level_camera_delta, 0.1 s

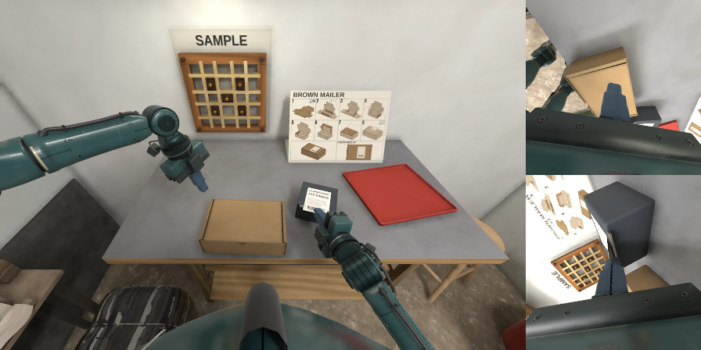R 163 487 371, -18 30 94, -11 94 -32, 0. L -170 412 406, 25 97 -1, 50 -12 86, 0. Base. Head 0 42. Camera 1425, 0 67 74, 100 0 0

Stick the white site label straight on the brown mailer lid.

R500499500500500500499 L500500500 B500500500
